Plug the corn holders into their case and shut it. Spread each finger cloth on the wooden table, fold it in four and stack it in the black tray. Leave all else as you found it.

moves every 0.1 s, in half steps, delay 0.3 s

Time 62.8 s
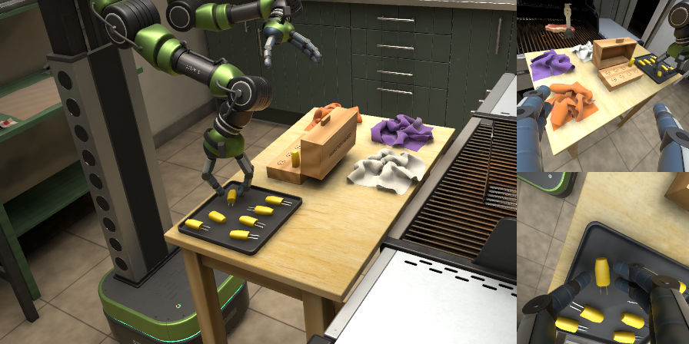C531 R463668513500600495600500496028t500476646i512522647m488522647e415580563 L506631615526550417407488464126t500575645i512426647m488426647e426610694

R496498506497502499500
R495504504
R497510503
R497512503
R499510503
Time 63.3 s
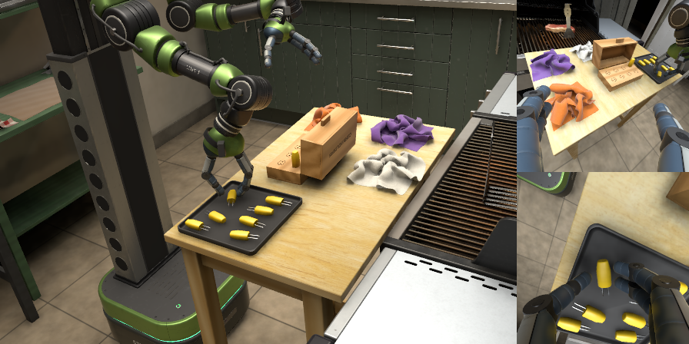C531 R462668514500600494600500494028t500477646i512522647m488522647e414582564 L506631615526550417407488464126t500575645i512426647m488426647e426610694

R499508503
R498506501
hold
hold
hold
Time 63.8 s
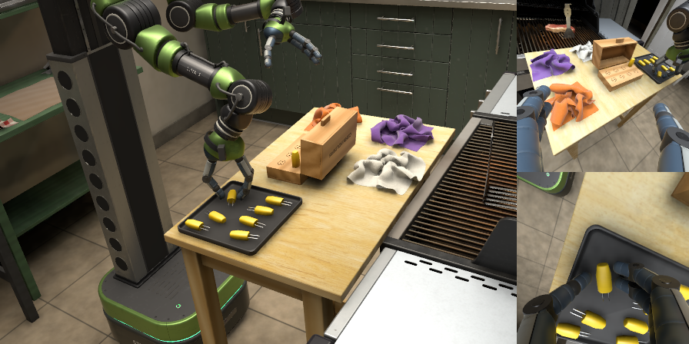C531 R463670514500600493600500494027t500477646i512521646m488522647e415580563 L506631615526550417407488464126t500575645i512426647m488426647e426610694

hold
Rt500505500i500496500m500494500
hold
Rt500505500i500495500m500494500
Rt500505500i500496500m500494500
R495502504t500505500i500496500m500494500
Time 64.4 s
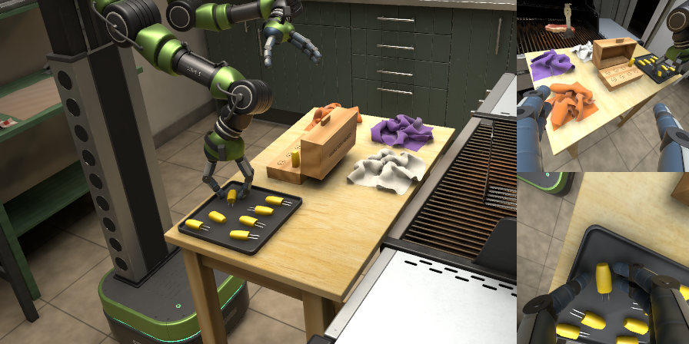C531 R463670514500600494600500494026t500477646i512521646m488521647e416580563 L506631615526550417407488464126t500575645i512426647m488426647e426610693

Rt500501500i500496501m500499500
Rt500502499i500499500m500497499
Rt500505498i500498499m500495498
Rt500509497i500496498m500492497
Rt500510496i500495498m500491497
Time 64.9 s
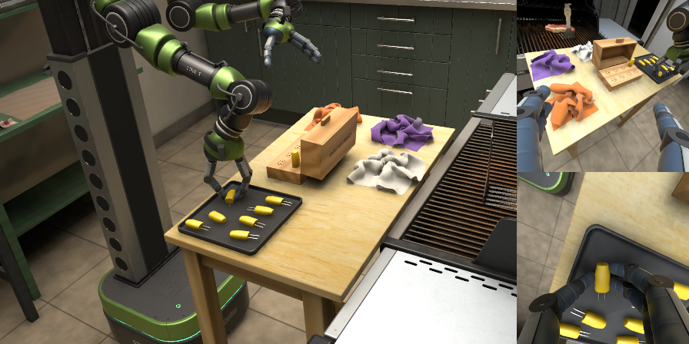C531 R462670514500600493600500494016t500482646i512516647m488515648e415580563 L506631615526550417407488464126t500575645i512426647m488426647e426610693

hold
Rt500509497
hold
hold
R496494501497500497500
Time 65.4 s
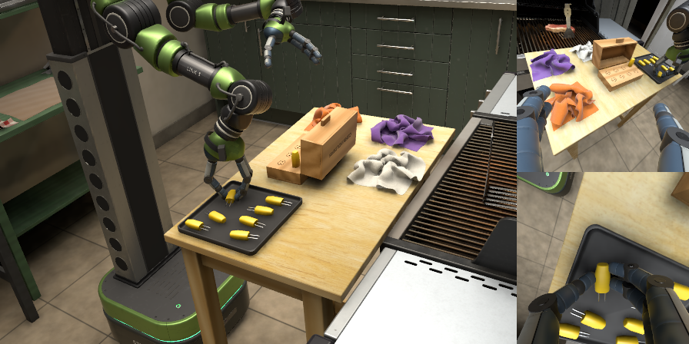C531 R463670514500600493600499494014t500483645i512515646m488514647e415580563 L506631615526550417407488464126t500575645i512426647m488426647e426610693

R498482501493500492500
R498470501491500484500
R498462501491500480500
R497462503500498475500
R497466503509496470500
R497468503518496467500
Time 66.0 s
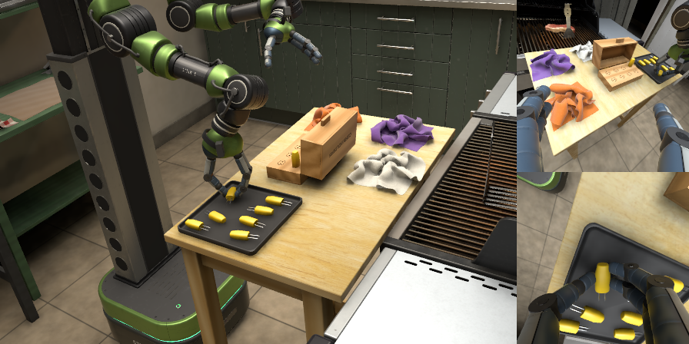C531 R463668514506599490600494494014t500483645i512515646m488514647e411585566 L507631615526550417407488464126t500575645i512426647m488426647e426610694

R497470505524496463500
R501470508525498460500
R502472512525498460500
R506472517525500460500
R508472518525502460500
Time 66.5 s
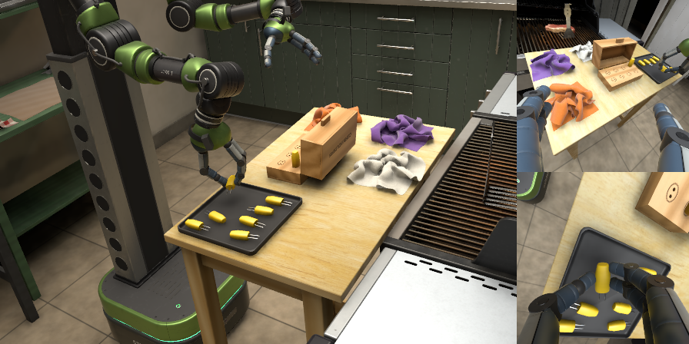C531 R463661515528596499596472494014t500483645i512515646m488514647e400594570 L506631615526550417407488464126t500575645i512426647m488426647e426610694

R511474522525504460500
R514476523525506460500
R514478525525506460500
R515480527525508460500
R518480528523510461500
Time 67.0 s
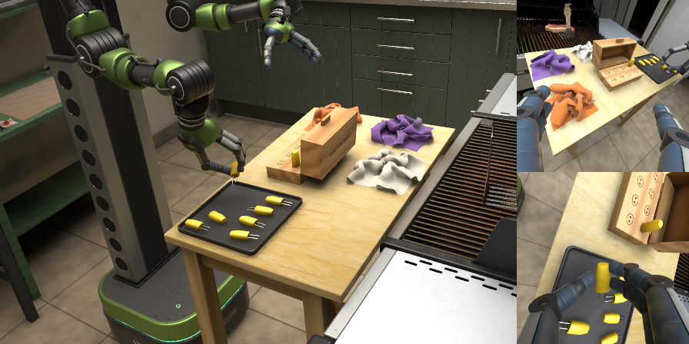C531 R466655518554583515584448486014t500483645i512515646m488514647e391598570 L506631615526550417407488464126t500575645i512426647m488426647e426610693

R518484530525512462500
R523484530525514462500
R523486532526516464500
R526488534524518465500
R526490534525520467500
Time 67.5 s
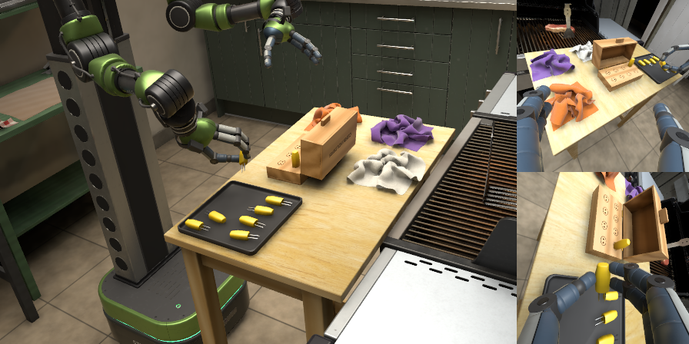C531 R470651524575562523566431470014t500483645i512515646m488514647e385601572 L506631615526550417407488464126t500575645i512426647m488426647e426610693

R528490535525522467500
R528492535527522468500
R528494535527524468500
R530496534526524470500
R531498532527526472500
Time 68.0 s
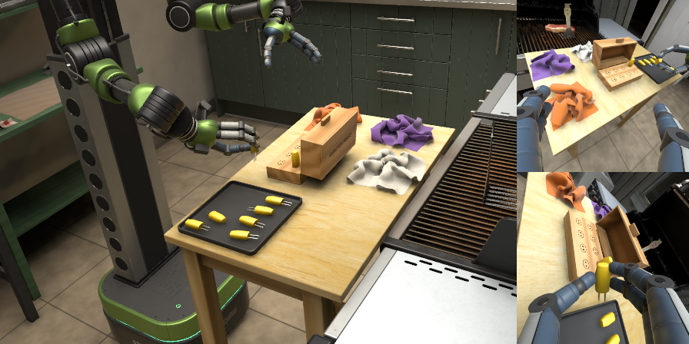C531 R478648531592535520540425447014t500483645i512515646m488514647e379604578 L506631615526550417407488464126t500575645i512426647m488426647e426610693

R531498532527528472500
R531500530527530474500
R531502530528530476500
R532502527527530479500
R532502525527530481500
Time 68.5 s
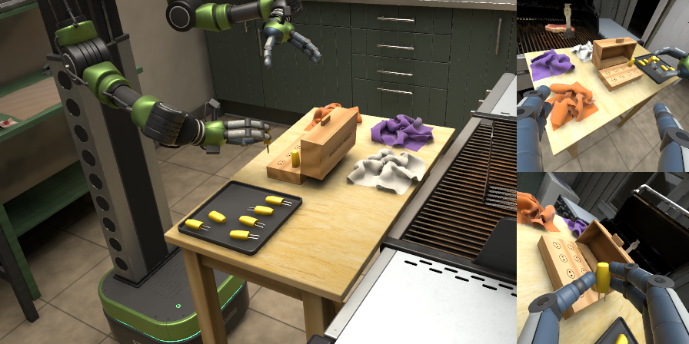C531 R484647537599514508516430430014t500483645i512515646m488514647e377606583 L506631615526550417407488464126t500575645i512426647m488426647e426610693

R533504523528532482500t500508498i500494498m500490496
R532504519528534482500
R532508519530534484500
R532508515531534486500
R531510511530534488500
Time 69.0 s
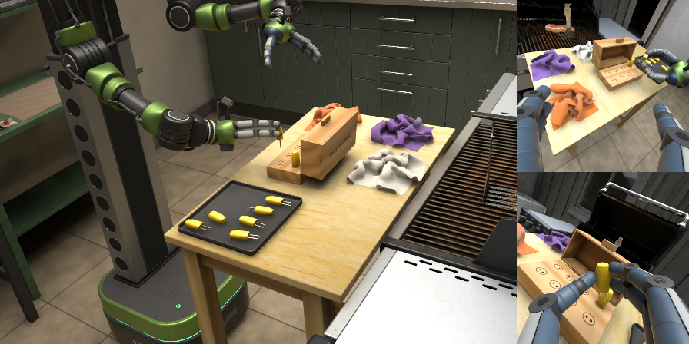C531 R491648542599500487489445417014t500483645i512515646m488514647e374608589 L506631615526550417407488464126t500575645i512426647m488426647e426610693

R530512509530534490500
R531512505531534492500
R530512501532532494500
R528512497530532494500
R525514494528530497500
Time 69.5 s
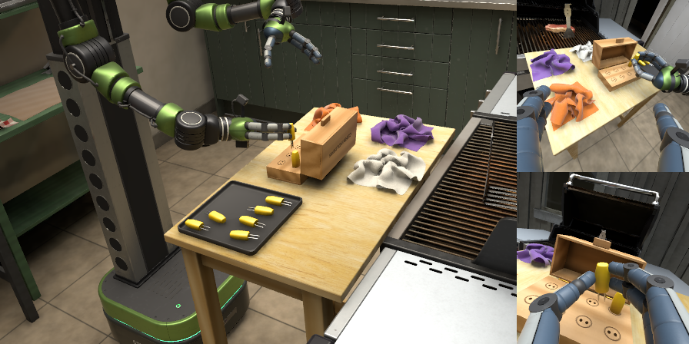C531 R499650543592497460461469413014t500483646i512515646m488514647e376608592 L506631615526550417407488464126t500575645i512426647m488426647e426610693

R521512493525526498500
R515510493521520499500
hold
R502502499506506500500
hold
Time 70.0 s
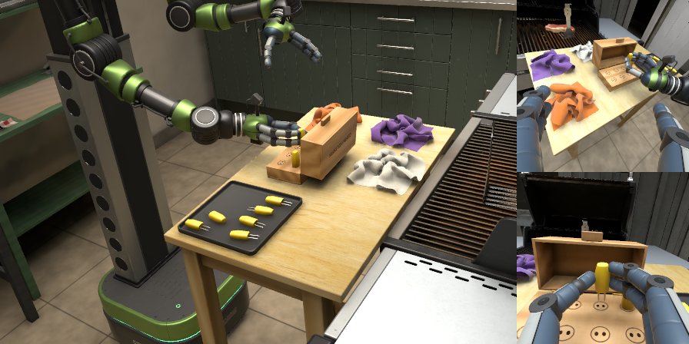C531 R504653542582505442443486419014t500483646i512515646m488514647e380607593 L506631615526550417407488464126t500575645i512426647m488426647e426610693

hold
hold
R497500499500496500500
R497502499497494499500
R497504497497490499500
R495504497497490499500
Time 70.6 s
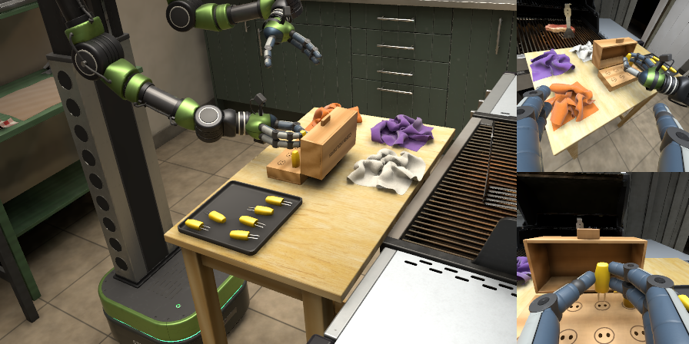C531 R505654541580507440441489420014t500483646i512515646m488514647e381607593 L506631615526550417407488464126t500575645i512426647m488426647e426610693

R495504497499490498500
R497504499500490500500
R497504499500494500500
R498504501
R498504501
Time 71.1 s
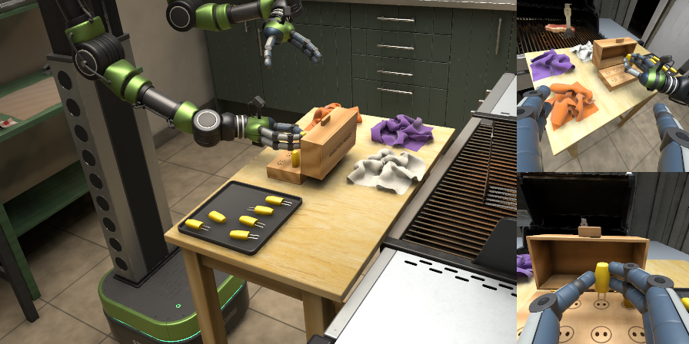C531 R505655541584505446447488416014t500483646i512515646m488514647e382606591 L506631615526550417407488464126t500575645i512426647m488426647e426610693

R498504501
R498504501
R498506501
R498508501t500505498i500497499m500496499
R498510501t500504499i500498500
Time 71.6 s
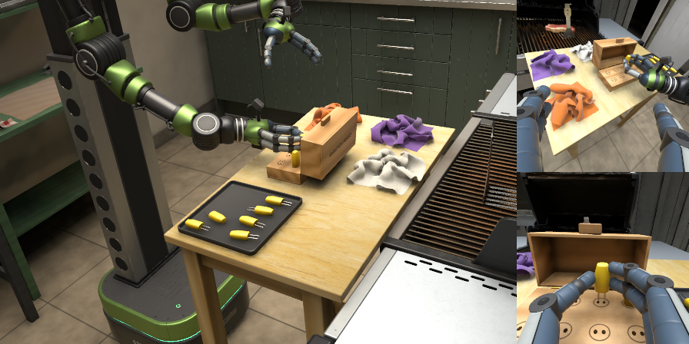C531 R505656541585505447448488415011t500485645i512514646m488512646e383606590 L506631615526550417407488464126t500575645i512426647m488426647e426610693

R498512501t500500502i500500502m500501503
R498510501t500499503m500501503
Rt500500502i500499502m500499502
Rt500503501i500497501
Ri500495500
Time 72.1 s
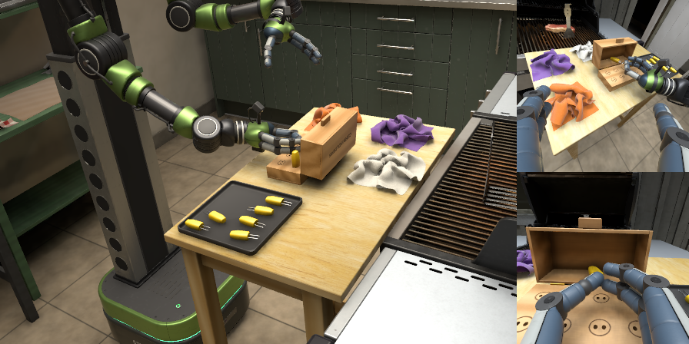C531 R505658541585506447448488415000t500492644i512510645m488506646e385605589 L506631615526550417407488464126t500575645i512426647m488426647e426610693

R497496503t500495500i500503500m500507500
R491492511t500486500i500512500m500515500
R483486520t500484500i500515500m500516500
R485486520500494506500
R492488515502490512500
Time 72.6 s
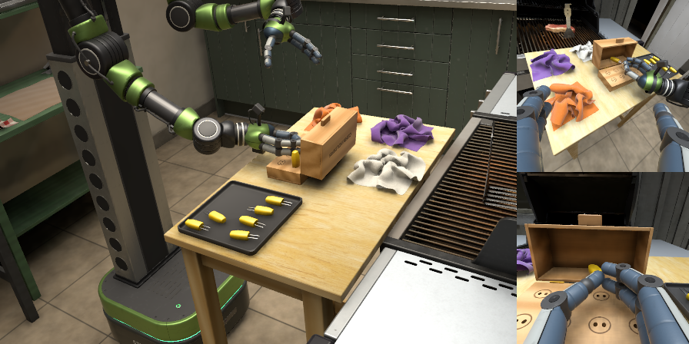C531 R505659541585506447448488415000t500493646i512507647m488506647e385605589 L506631615526550417407488464126t500575645i512426647m488426647e426610693

R502490506502482520500
R506496500502478527500
R511498494502476531500
R513498494502476531500
R515498493502474533500
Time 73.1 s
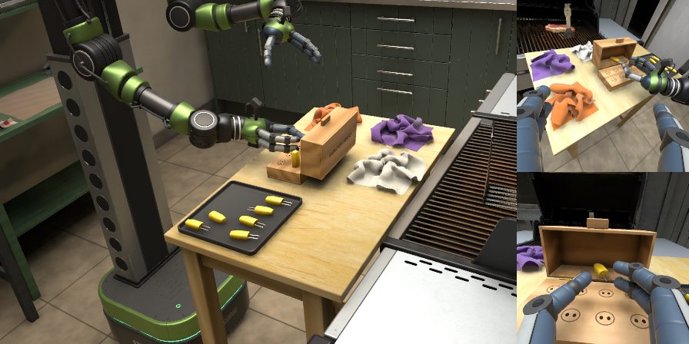C531 R503657544587511452453486413028t500477646i512522647m488521647e380607592 L506631615526550417407488464126t500575645i512426647m488426647e426610693

R513498494502474533500
R515498493502474533500
R513498494502474533500
R515498493502474533500
R516498492504476532500
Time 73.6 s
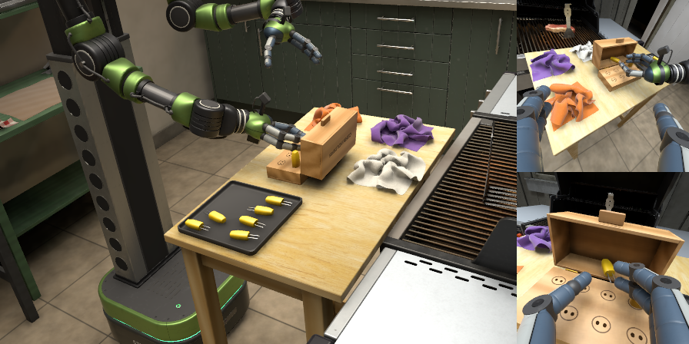C531 R507657543589533470476479405028t500477646i512522647m488522647e385605587 L506631615526550417407488464126t500575645i512426647m488426647e426610693

R522504484502482525500
R529510478501488516500
R534512474
R532512475
R525510479
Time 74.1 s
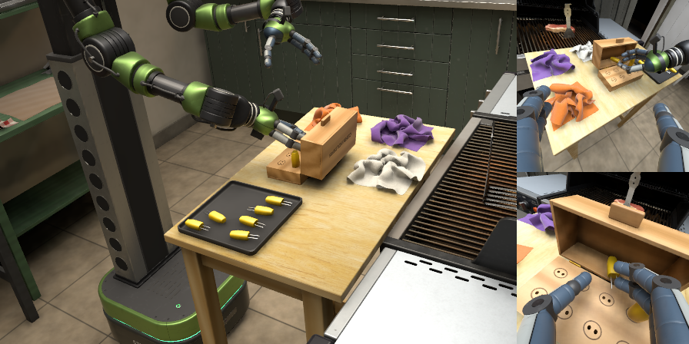C531 R510658542585551484496477403028t500477646i512522647m488522647e393600580 L506631615526550417407488464126t500575645i512426647m488426647e426610693

R518508486
R512504492
R505504496
hold
hold
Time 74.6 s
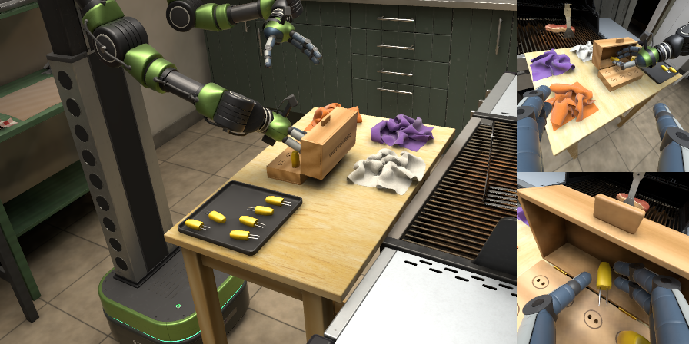C531 R516661537583554487499477403028t500477646i512522647m488522647e404593572 L506631615526550417407488464126t500575645i512426647m488426647e426610694

hold
hold
Rt500505500i500495500m500495500
hold
Rt500505500i500495500m500495500
Rt500505500i500495500m500495500
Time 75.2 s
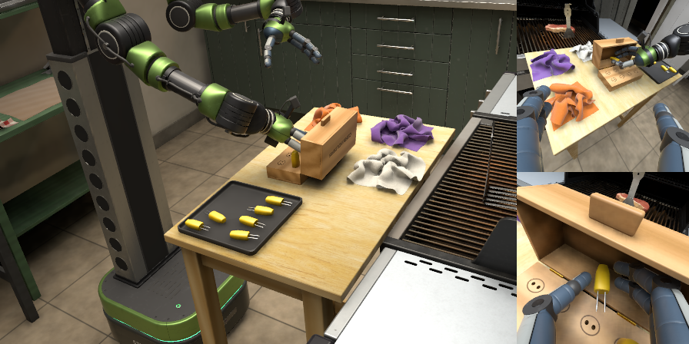C531 R517661536583554487499478403028t500477645i512522647m488522647e406591571 L506631615526550417407488464126t500575645i512426647m488426647e426610694

Rt500505500i500495500m500495500
Rt500501500i500495500m500497500
Rt500499500i500495500m500499500
Ri500495500m500499499
Ri500494500
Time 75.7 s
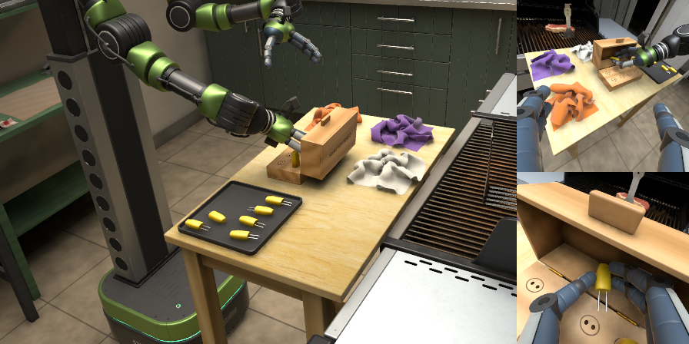C531 R517661536583554487499477403015t500484646i512515647m488516647e406591571 L506631615526550417407488464126t500575645i512426647m488426647e426610693

Ri500494500
Rt500502499i500499499m500498499
Rt500505498i500498498m500495498
Rt500508497i500497498m500494498
Rt500505499i500499500m500495499
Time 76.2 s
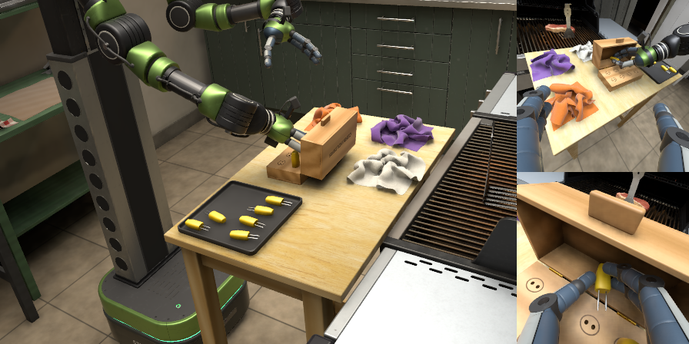C531 R517661536583554487499477403012t500483646i512507647m488516647e406591571 L506631615526550417407488464126t500575645i512426647m488426647e426610693

Rt500502500i500501500m500496499
Rt500501500
hold
hold
R498494507
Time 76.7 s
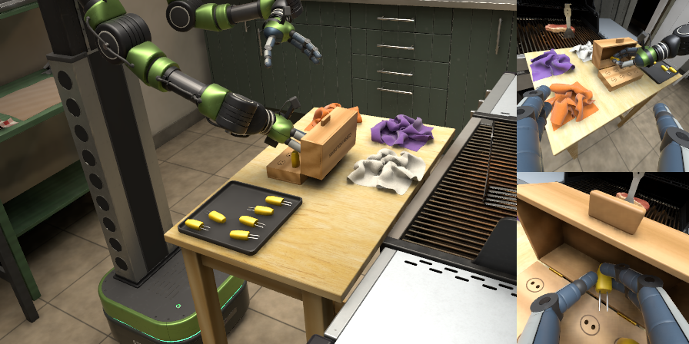C531 R517661536583554487499477403009t500485645i512505645m488516647e406591571 L506631615526550417407488464126t500575645i512426647m488426647e426610693

R500490513500502500500
R501488523500506500500
R503490528499510498500
R500490534497512499500
R497490537497516497500
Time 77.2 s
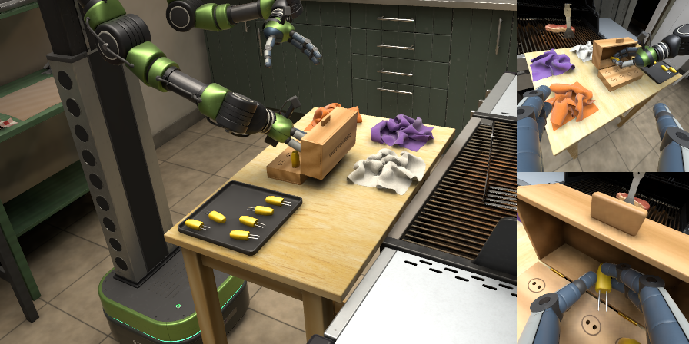C531 R518661537583554486499477403010t500484645i512506645m488516647e404593573 L506631615526550417407488464126t500575645i512426647m488426647e426610693

R488488535497518497500
R480488534497520497500
R469488535497524497500
R462486538496528495500
R450488542496530495500
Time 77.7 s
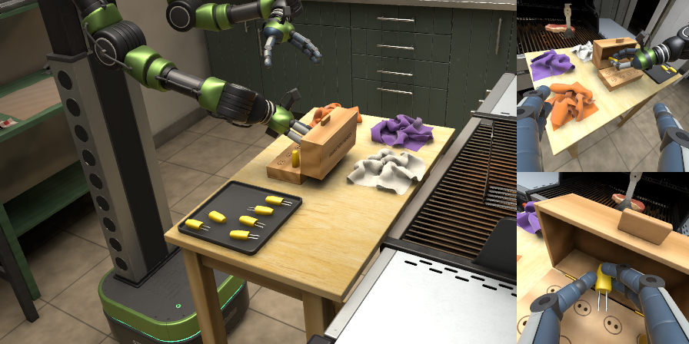C531 R518659543582553478490476403010t500484645i512506645m488516647e399598580 L506631615526550417407488464126t500575645i512426647m488426647e426610694

R438490543496530495500
R426496545496530495500
R416502545496528495500
R409508545496528495500
R407512543496528495500
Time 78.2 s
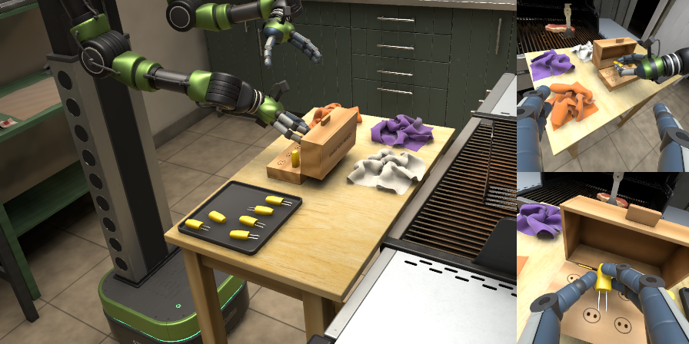C531 R509657551577551462471474408010t500484645i512506645m488516647e384606591 L506631615526550417407488464126t500575645i512426647m488426647e426610693

R416524538497524497500
R428538532497520497500
R452548522
R473552513497506499500
R487544506
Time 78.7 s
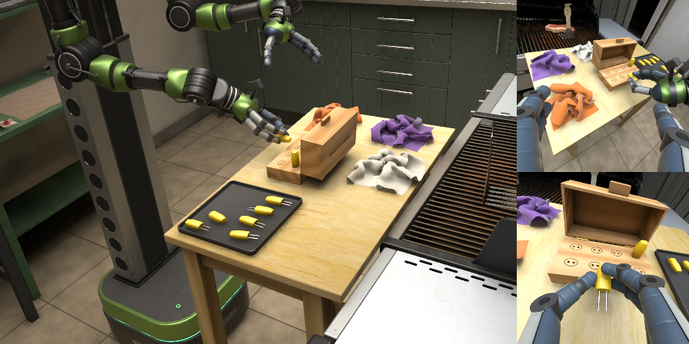C531 R492659559569548445452473416010t500484645i512506645m488516647e364610601 L506631615526550417407488464126t500575645i512426647m488426647e426610693

R492536502
R496524501
R498516501
hold
hold
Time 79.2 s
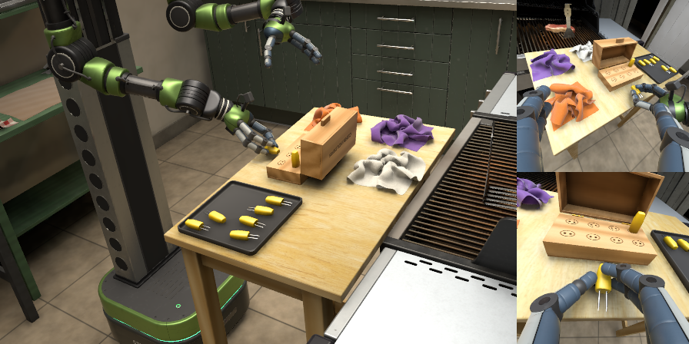C531 R485669562566546441448473419010t500484645i512506645m488516647e360610603 L507631615526550417407488464126t500575645i512426647m488426647e426610693

hold
hold
Rt500501499m500498499
Rt500499500m500499500
Rt500499500i500502500m500502500
Rt500497500i500503500m500503500
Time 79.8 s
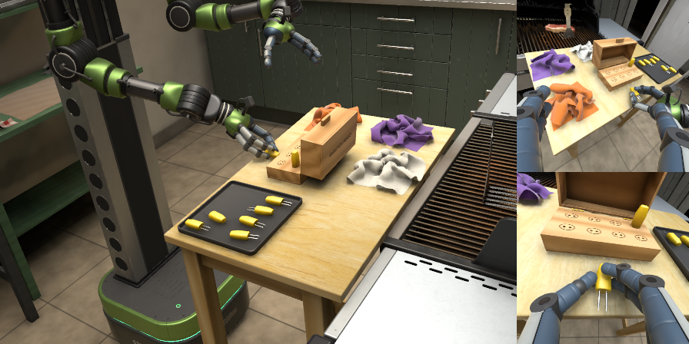C531 R485671562566546441448472419010t500484645i512506645m488516647e361610602 L506631615526550417407488464126t500575645i512426647m488426647e426610693

Rt500496500i500505500m500504500
Rt500492500i500513501m500508500
Rt500495500i500513501m500505500
Rt500496500i500511501
Rt500497500
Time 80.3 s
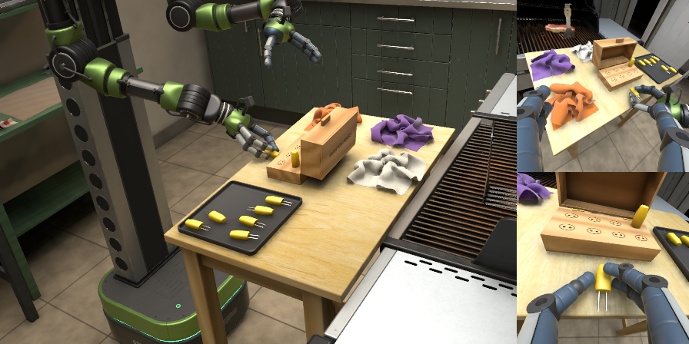C531 R485671562566546441448472419018t500480645i512510645m488519647e361610602 L506631615526550417407488464126t500575645i512426647m488426647e426610693

hold
Rt500497501
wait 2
R498490501t500497501
R498480501503500501500
R500478500506502504500
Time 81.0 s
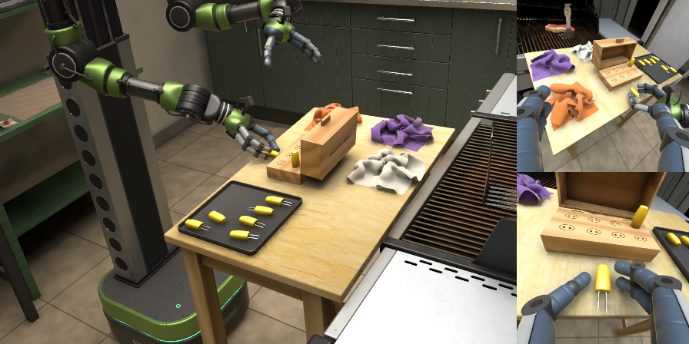C531 R485671562566546441448473419030t500476645i512523647m488524647e361610602 L506631615526550417407488464126t500575645i512426647m488426647e426610693

R500484500511504509500t500501500
R501490497518506515500
R501492497521506520500
R503494495527508525500
R503496495531508530500
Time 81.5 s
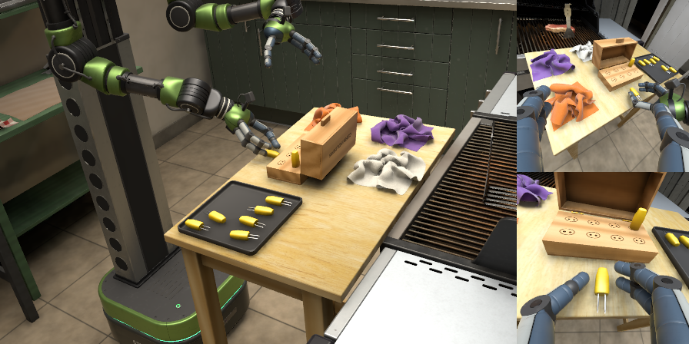C531 R486668562563553443448475419032t500474646i512523647m488524647e361610602 L506631615526550417407488464126t500575645i512426647m488426647e426610693

R504496494533510531500
R504494494533510531500
R504494494533510531500
R503496495535510531500
R503496495536510532500
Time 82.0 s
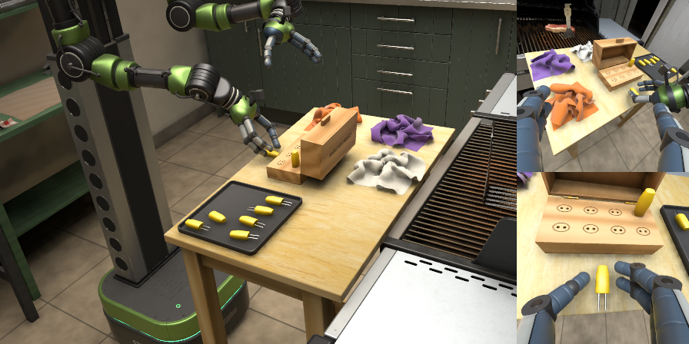C531 R486668561547575453447482417031t500475646i512523647m488524647e370609600 L506631615526550417407488464126t500575645i512426647m488426647e426610693

R504496492536510532500
R504496492533510531500
R504496494533510531500
R504496494533508531500
R504496494535508531500
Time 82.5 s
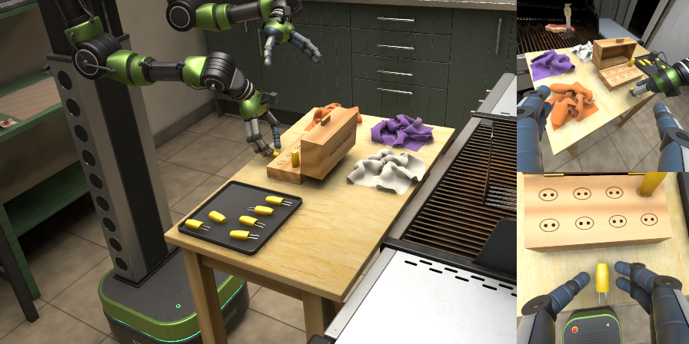C531 R487668560528591470445490417031t500475646i512523647m488524647e380607595 L506631615526550417407488464126t500575645i512426647m488426647e426610693

R504496492533508529500
R504496492530508528500
R503498495527508525500
R501498497521506520500
R499498498514504512500
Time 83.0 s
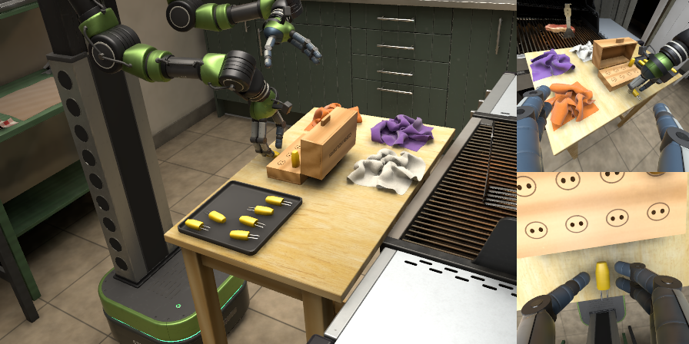C531 R488668559506600492441497419031t500475646i512523647m488524647e395601587 L506631615526550417407488464126t500575645i512426647m488426647e426610693

hold
hold
hold
hold
hold
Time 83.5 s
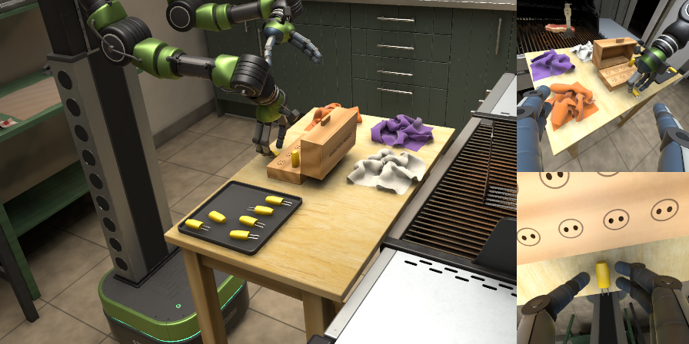C531 R488668559495600504438500421031t500475646i512523647m488524647e404596581 L506631615526550417407488464126t500575645i512426647m488426647e426610694

R498508501t500504499i500498500m500497499
R498516501t500507498i500496499m500495499
R498518501t500503499i500499499m500498499
R498514501t500499500i500501500m500501500
R498510501i500501501
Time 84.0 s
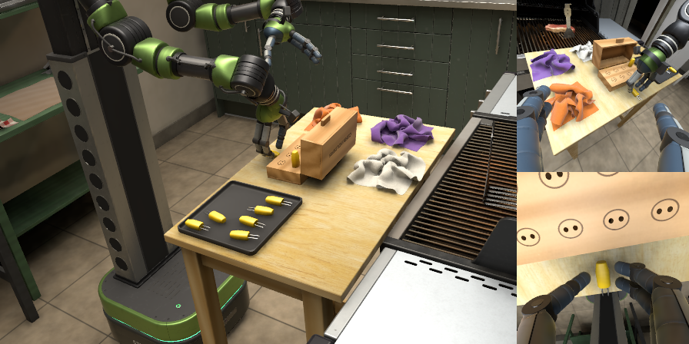C531 R488669559495600505438500421028t500477646i512522647m488522647e404596581 L506631615526550417407488464126t500575645i512426647m488426647e426610693

R496506501m500501501
hold
R496504501
hold
hold
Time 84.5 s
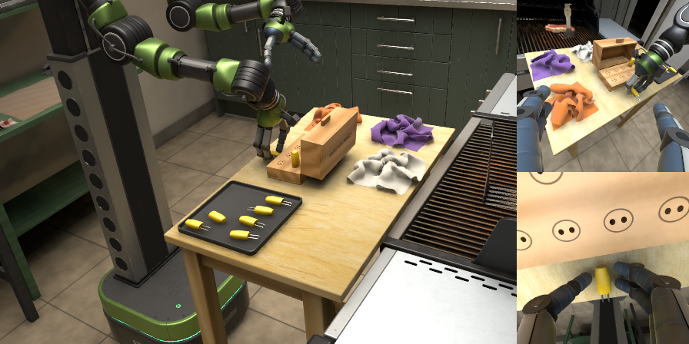C531 R488671559495600504438500421027t500477645i512522646m488522647e405595580 L506631615526550417407488464126t500575645i512426647m488426647e426610693

Rt500503500i500496500m500495499
Rt500504500m500494499
Ri500496500
Rt500504500i500496500m500495500
Rt500504500i500496500m500496500
Rt500499500i500496500m500501500
Ri500496500m500501500
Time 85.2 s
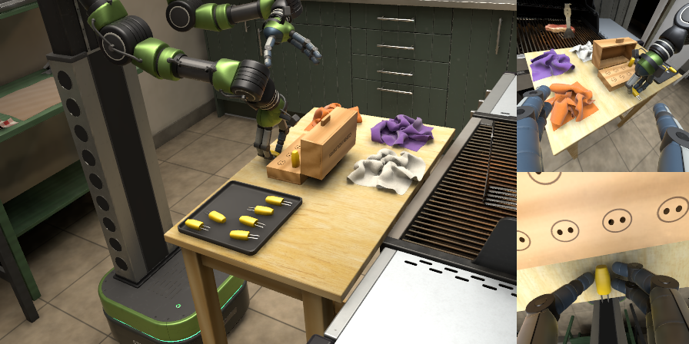C531 R488671559495600504438500421020t500481645i512520646m488517646e405595580 L506631615526550417407488464126t500575645i512426647m488426647e426610693

Ri500496500
hold
Ri500496501
hold
Ri500496500
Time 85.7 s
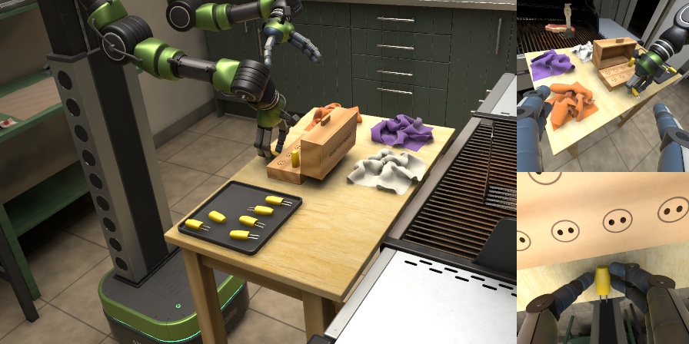C531 R488671559495600504438500421019t500481645i512516646m488517647e405595580 L506631615526550417407488464126t500575645i512426647m488426647e426610693

Ri500495500
Ri500494500
Ri500498500
Rt500503499i500498499m500497499
R497504503t500506498i500496498m500495498
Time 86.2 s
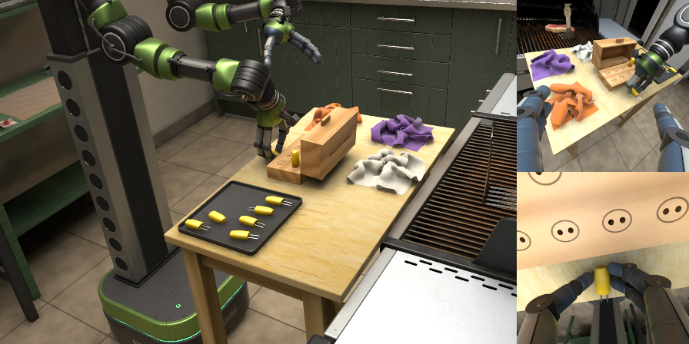C531 R488671559495600504438500421018t500480645i512513647m488517647e405595580 L506631615526550417407488464126t500575645i512426647m488426647e426610693

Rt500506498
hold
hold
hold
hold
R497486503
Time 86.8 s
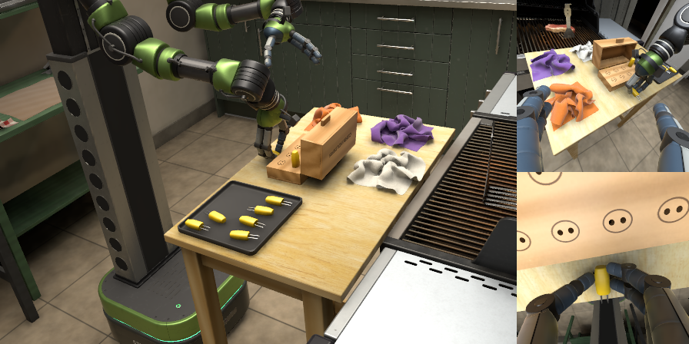C531 R488671559495600504438500421015t500482645i512513646m488515646e405595580 L506631615526550417407488464126t500575645i512426647m488426647e426610693

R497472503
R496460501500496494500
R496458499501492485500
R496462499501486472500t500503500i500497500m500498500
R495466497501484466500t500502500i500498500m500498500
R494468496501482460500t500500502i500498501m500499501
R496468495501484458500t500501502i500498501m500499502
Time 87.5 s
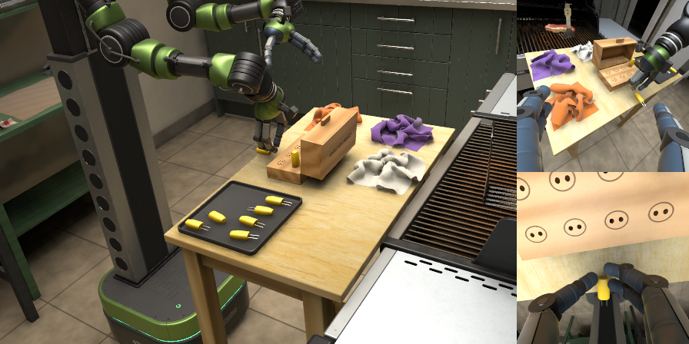C531 R488665559502600505441505419007t500486643i512509645m488512645e400598582 L506631615526550417407488464126t500575645i512426647m488426647e426610694

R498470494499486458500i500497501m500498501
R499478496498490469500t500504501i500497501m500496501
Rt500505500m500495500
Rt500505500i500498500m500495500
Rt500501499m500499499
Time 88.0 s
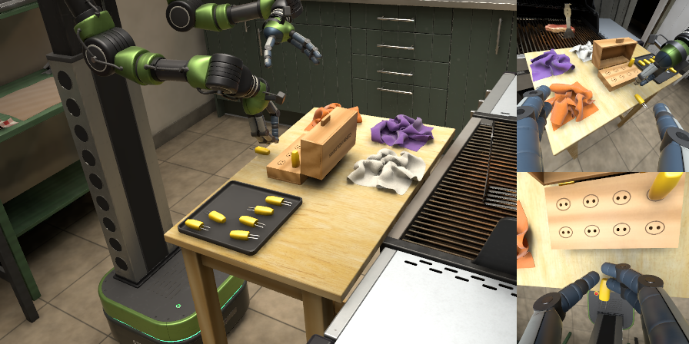C531 R488659558527596506453519414004t500487645i512506647m488510647e392602584 L506631615526550417407488464126t500575645i512426647m488426647e426610693

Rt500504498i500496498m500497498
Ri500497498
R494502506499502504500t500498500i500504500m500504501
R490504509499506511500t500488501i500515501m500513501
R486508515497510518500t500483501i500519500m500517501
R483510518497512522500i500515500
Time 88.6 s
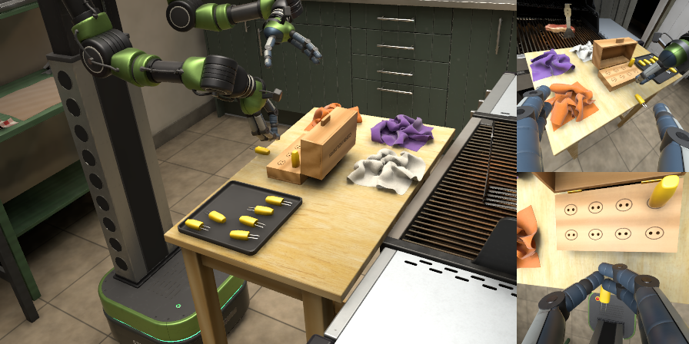C531 R489658558531595506456520413000t500493644i512503646m488505645e390603584 L506631615526550417407488464126t500575645i512426647m488426647e426610693

R482512521497512524500i500509500
R482514521498512526500
R482514521498514526500
R480514521495514525500m500501500
R480518521497512524500
